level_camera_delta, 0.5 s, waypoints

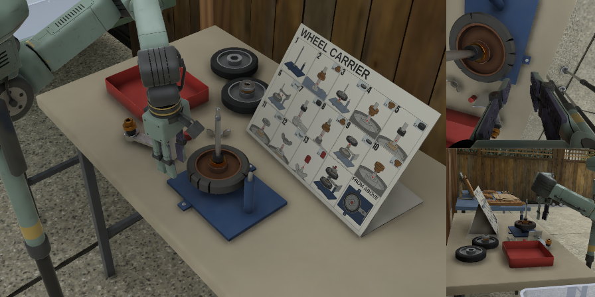R -103 798 875, 5 100 7, -59 8 -81, 35. Base. Camera 915, 0 66 75, 100 0 0

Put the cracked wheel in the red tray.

R558501490502500499500 B500500500
